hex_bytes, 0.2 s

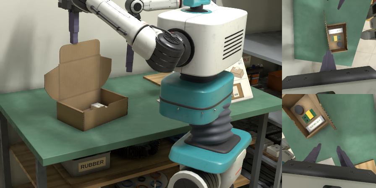R -28 542 1792, -5 100 -4, -6 4 100, 66. L -240 401 1650, 0 100 0, 75 0 -66, 0. Base. Camera 707, 1 35 94, 100 -4 0

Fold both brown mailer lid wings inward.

8398AA7B98158224B9731802981839800800800FFF800800800
